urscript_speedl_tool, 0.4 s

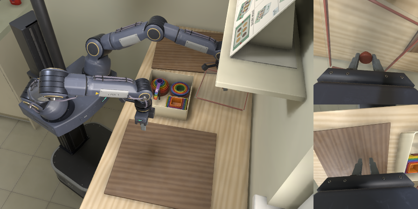R -53 996 734, 0 100 0, 22 0 98, 21. L 349 1030 1011, 24 97 -2, 11 0 99, 37. Base. Camera 1143, 0 76 65, 100 0 0

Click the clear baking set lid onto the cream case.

speedl(in_tool([0.000, 0.000, 0.000, 0.00, 0.00, 0.00]), a=5) # right
rq_move(206) # right
speedl(in_tool([0.117, -0.012, -0.072, 0.17, -0.01, 0.67]), a=5) # left
rq_move(255) # left
set_base([0.000, 0.000, 0.000])
